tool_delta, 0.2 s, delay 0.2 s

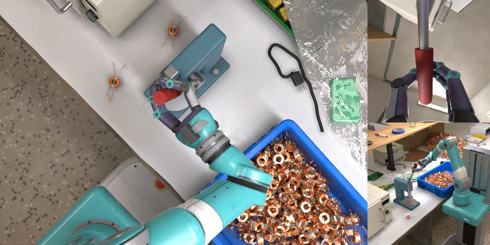R -47 757 130, -66 9 74, -64 45 -62, 5, tips 0 -15 123, 10 5 123, -10 5 123. Camera 1865, -1 100 9, 100 1 0

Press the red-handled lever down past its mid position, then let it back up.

R510559500503500463495t500519491i500490494m500490494
